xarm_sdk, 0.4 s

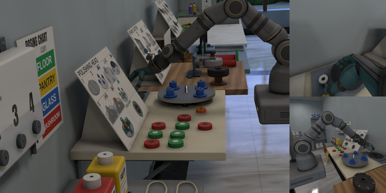R 678 -1 76, 50 43 -75, 66 -75 0, 67, tips 13 -1 105, 18 79 106, 3 79 106. Base. Camera 309 1897 581, 16 -95 -27, -99 -15 -6
arm.set_servo_cartesian([678.0, -1.0, 75.8, -180.0, -41.4, 41.0])
arm.set_gripper_position(704)
arm.move_thumb(13.0, -0.5, 104.7)
arm.move_index(17.9, 78.9, 105.6)
arm.move_middle(3.1, 78.9, 105.5)
base.move(0.0, 0.0, 0.0)

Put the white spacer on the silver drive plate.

arm.set_servo_cartesian([688.4, 2.1, 67.8, -180.0, -42.2, 41.6])
arm.set_gripper_position(705)
arm.move_thumb(13.1, -0.4, 104.7)
arm.move_index(17.9, 79.0, 105.5)
arm.move_middle(3.2, 79.3, 105.5)
base.move(0.1, -0.2, 0.0)
